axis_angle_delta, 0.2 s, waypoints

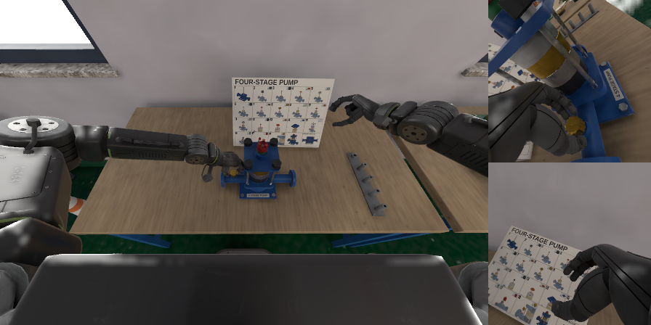R 517 -282 1092, 30 50 -81, 94 0 34, 38, tips 13 14 104, 20 65 105, 5 64 105, -8 34 55, -17 33 50. L 427 42 891, -1 -1 -100, -35 94 0, 32, tips 13 -17 105, 20 -62 105, 5 -62 105, -8 -34 55, -18 -32 50. Base. Head 0 57. Camera 123 -1 1439, 54 0 -84, 0 -100 0

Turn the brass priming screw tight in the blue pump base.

right position: 0.0 -0.1 0.0; rotation: 0.96 0.28 0.06 0.1; gripper: 3.8; thumb: 0.0 0.0 0.0; index: 0.0 0.0 0.0; middle: 0.0 0.0 0.0; ring: 0.0 0.1 0.0; little: 0.0 0.0 0.0
left position: 0.1 0.0 -0.1; rotation: 0.01 0.01 1.00 6.5; gripper: 3.2; thumb: 0.0 0.0 0.0; index: 0.0 0.0 0.0; middle: 0.0 -0.1 0.0; ring: 0.0 0.0 0.0; little: 0.1 0.0 -0.1
base: 0.0 0.0 0.0
